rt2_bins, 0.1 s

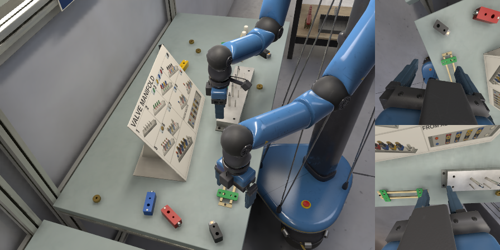R 471 -28 138, 0 -1 -100, -57 -82 1, 45. L 597 276 140, 0 0 -100, 30 -95 0, 94. Base. Camera 866 688 953, -24 -64 -73, -90 43 -9

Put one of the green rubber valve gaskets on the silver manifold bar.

0 129 148 124 128 127 121 131 128 128 128 128 128 128 0 128 128 128
